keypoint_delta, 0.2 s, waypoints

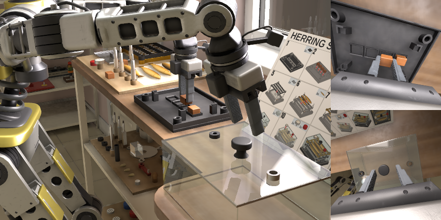R 134 336 783, 27 95 13, 44 0 -90, 55. L 48 487 1339, 0 100 0, 43 0 -90, 31. Base. Camera 539, -1 37 93, 100 3 0

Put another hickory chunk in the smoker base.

R499500499499500502500500502 L501504500489500527515500473 B500500500
